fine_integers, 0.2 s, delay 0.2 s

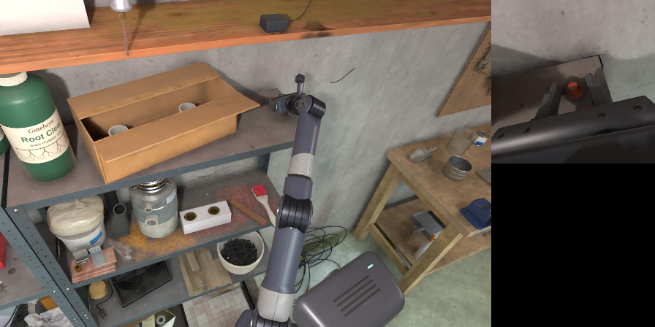R 233 -661 1490, 61 -67 -42, -73 -68 1, 43. Camera 115 400 2204, 13 -69 -71, -96 -26 8
23271,-66080,148981,21368,-9297,13641,4340

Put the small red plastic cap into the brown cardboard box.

23254,-66028,149032,21362,-9300,13647,1640
